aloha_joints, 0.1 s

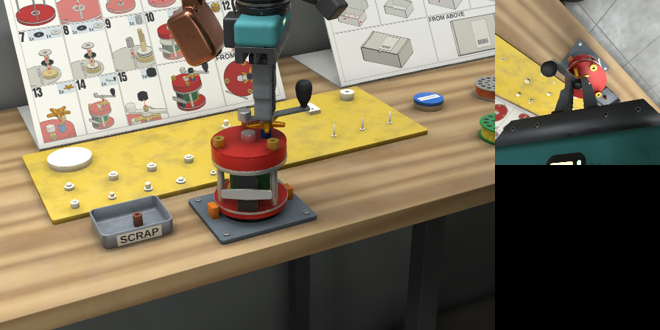R joints -28 0 104 0 76 -7, 577 279 143, 0 0 -100, -58 82 0, 17. Base. Camera -62 898 515, 66 -60 -45, -69 -73 -3
[-0.496, -0.008, 1.818, -0.004, 1.329, -0.117, 0.15, 0.000, 0.000, 0.000]

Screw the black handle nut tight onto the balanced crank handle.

[-0.497, -0.008, 1.816, -0.004, 1.331, -0.317, 0.24, 0.000, 0.000, 0.000]
